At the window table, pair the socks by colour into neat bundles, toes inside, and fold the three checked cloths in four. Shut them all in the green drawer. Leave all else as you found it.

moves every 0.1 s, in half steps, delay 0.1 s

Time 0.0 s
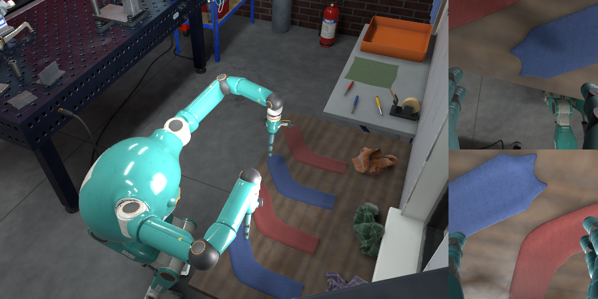C544 R513805466499600500524500597126t500425646i512574647m488574647e475758403 L544805571500600500477501403126t500575645i512426647m488426647e491758622

hold
R500496500 L500496500
R500488500e502504502 L500488500e502498500
R500478500e504502503 L500478500e502492500
R500468500e502492504 L500468500e500482500
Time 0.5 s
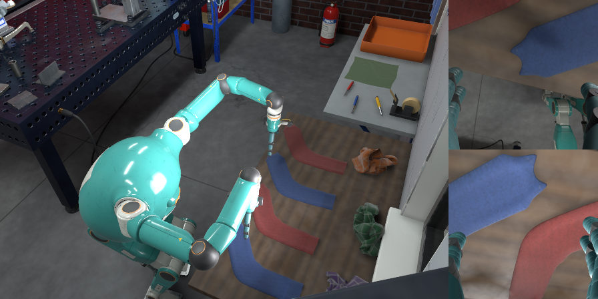C544 R513803466499600500524500597126t500425646i512574647m488574647e475758403 L544803571500600500477500403126t500575645i512426647m488426647e491758622

R500460500e501484506 L500458500e502476498
R500450500500500498500e501476506 L500450500500500498500e502474498
R500450500e499470506 L500450500e502470498
R500454500e499466506 L500454500e500466498
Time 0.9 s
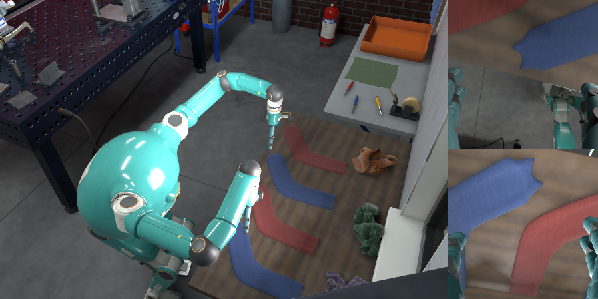C544 R513793466500600500524500597126t500425646i512574647m488574647e475754404 L544793571501600500477500403126t500575645i512426647m488426647e491753622

R500454500e497464506 L500454500e500462498
R500452500e497462506 L500454500e500462496
R498462500e497468504 L500462500e500468498
R498464500e497468504 L500462500e500466498
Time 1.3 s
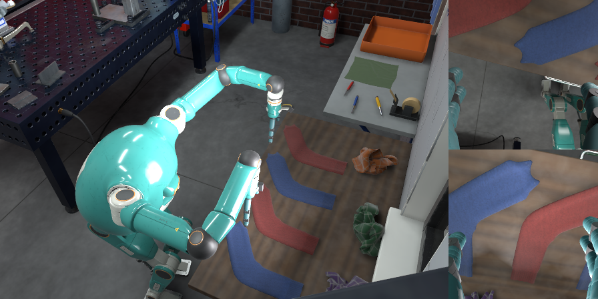C544 R513783466500600500524500597126t500425646i512574647m488574647e475746405 L544783571501600500477500403126t500575645i512426647m488426647e491745621

R500452500500500498500e495458507 L500452500e498458498
R500450500e493456507 L498450500500500498500e496456497
R500456500e493460507 L498454500e496460498
R500458500e493458507 L500458500e498460496
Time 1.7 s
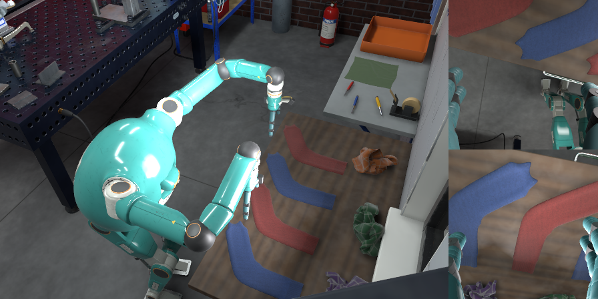C544 R513773466501600500524500597126t500425646i512574647m488574647e474738406 L544773571502600500477501403126t500575645i512426647m488426647e491736620

R500460500e491460507 L502460500e496462497
R498458500e489460507 L500458500e495460495
R500450500500500498500e487452510 L500450500e493452495
R500458500e485456510 L498458500e491456495
